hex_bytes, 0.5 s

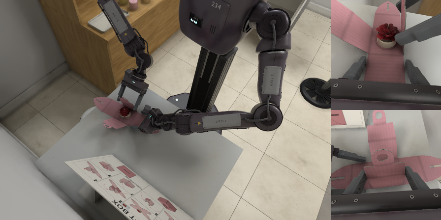R -127 869 567, -37 70 -62, -86 0 52, 81. L -76 922 509, -67 64 38, 49 0 87, 83. Base. Camera 938, 5 85 52, 100 -6 0

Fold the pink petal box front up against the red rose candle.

7228116E67FD8C47FC4B77FC7FC7FD80080080044E800800800
